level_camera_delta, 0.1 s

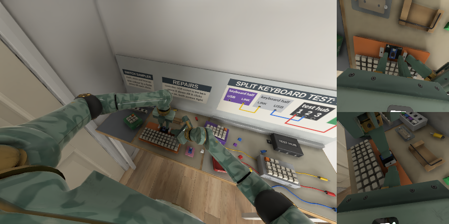R 28 567 370, -62 61 50, 63 -1 78, 0. L -24 538 394, 0 100 -1, 93 0 -35, 28. Base. Head 21 47. Camera 598, 0 73 68, 100 0 0

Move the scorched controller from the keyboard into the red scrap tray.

R502514498497500498500 L500501502500500500500 B500500500 E500500
